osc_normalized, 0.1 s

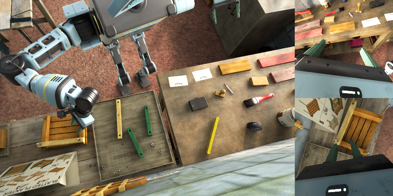R 477 -459 161, 15 -55 -82, -97 -26 0, 38. L 255 520 183, 81 -11 -58, -39 -84 -39, 110. Base. Camera 730 -250 964, -28 17 -94, 44 90 3

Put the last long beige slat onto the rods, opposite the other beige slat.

[-0.006, 0.079, -0.010, 0.029, 0.003, 0.115, 0.30, 0.000, 0.000, 0.000, 0.000, 0.000, 0.000, -1.00, 0.000, 0.000, 0.000]
